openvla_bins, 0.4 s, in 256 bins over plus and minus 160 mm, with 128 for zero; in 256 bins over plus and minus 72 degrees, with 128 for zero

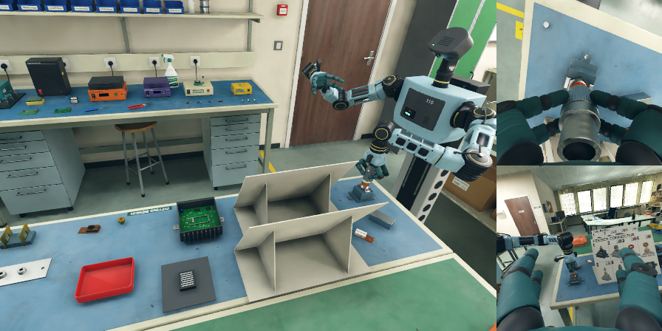R 368 -364 1298, 21 60 -77, -97 19 -12, 112, tips 19 -66 131, 19 66 131, -19 66 131, -19 -66 131. L 511 51 1196, -4 84 55, 56 47 -68, 22, tips 19 19 107, 19 -19 108, -19 -17 107, -19 17 106. Base. Camera 781, 4 -84 -55

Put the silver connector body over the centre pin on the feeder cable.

128 128 128 128 128 128 255 128 128 128 128 128 128 128 128 128 128 128 128 128 134 131 128 128 128 17 128 128 128 128 128 128 128 128 128 128 128 128 128 128 128
